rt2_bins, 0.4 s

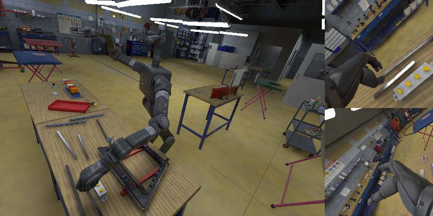R 555 -239 1531, 87 47 -12, 47 -88 -1, 96, tips 15 -12 123, 21 106 124, 4 106 125, -13 107 122, -28 104 102. L 517 661 961, 13 -1 -99, -98 -13 -13, 22, tips 15 -29 125, 23 -66 126, 6 -65 125, -10 -40 66, -21 -39 60. Base. Camera 501 1156 1587, -44 -79 -43, -90 41 15

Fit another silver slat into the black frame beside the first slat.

0 128 127 128 128 128 128 0 128 128 128 128 128 128 128 128 128 128 128 128 128 128 128 132 123 130 129 123 130 191 128 130 128 128 128 128 128 126 128 128 128 128 128 128 128 128 128 128
